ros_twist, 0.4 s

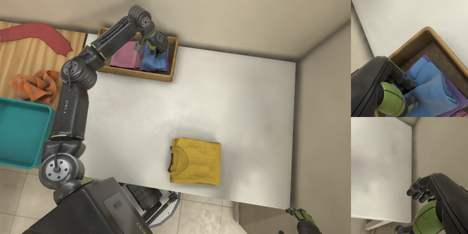R 480 -351 188, -4 6 -100, 91 41 -1, 60, tips 15 9 124, 21 84 125, 4 85 125, -12 85 122, -28 87 110. L 534 480 69, -21 23 -95, -64 70 32, 7, tips 13 -29 125, 22 -52 126, 4 -51 127, -12 -47 121, -28 -49 110. Base. Camera 327 60 897, 11 15 -98, 79 -62 0

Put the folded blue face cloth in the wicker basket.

right_twist: {linear: {x: 0.000, y: 0.000, z: 0.000}, angular: {x: 0.00, y: 0.00, z: 0.00}}
right_gripper: {position: 0.060}
right_thumb: {thumb_x: 0.000, thumb_y: 0.000, thumb_z: 0.000}
right_index: {index_x: 0.000, index_y: 0.000, index_z: 0.000}
right_middle: {middle_x: 0.000, middle_y: 0.000, middle_z: 0.000}
right_ring: {ring_x: 0.000, ring_y: 0.000, ring_z: 0.000}
right_little: {little_x: 0.000, little_y: 0.000, little_z: 0.000}
left_twist: {linear: {x: 0.000, y: 0.000, z: -0.006}, angular: {x: -0.17, y: -0.16, z: 0.00}}
left_gripper: {position: 0.000}
left_thumb: {thumb_x: 0.000, thumb_y: 0.000, thumb_z: 0.000}
left_index: {index_x: 0.000, index_y: 0.000, index_z: 0.000}
left_middle: {middle_x: 0.000, middle_y: 0.000, middle_z: 0.000}
left_ring: {ring_x: 0.000, ring_y: 0.000, ring_z: 0.000}
left_little: {little_x: 0.000, little_y: 0.000, little_z: 0.000}
cmd_vel: {linear: {x: 0.000, y: 0.000}, angular: {z: 0.000}}
